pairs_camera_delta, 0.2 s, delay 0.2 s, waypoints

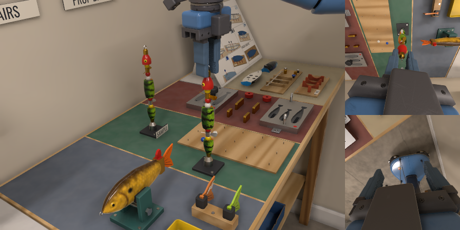R 591 -141 1006, 6 89 45, 80 -31 51, 94. L 74 -98 690, 6 89 46, -74 34 -57, 21. Base. Camera 489, -6 -89 -46

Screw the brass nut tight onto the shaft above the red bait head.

R: position x=+0 y=+0 z=+0 | L: position x=+0 y=+0 z=+1 rotation rx=+0.0 ry=+0.5 rz=+0.3 grip=-15 | base forward=-1 left=+0 turn_left=+0.0
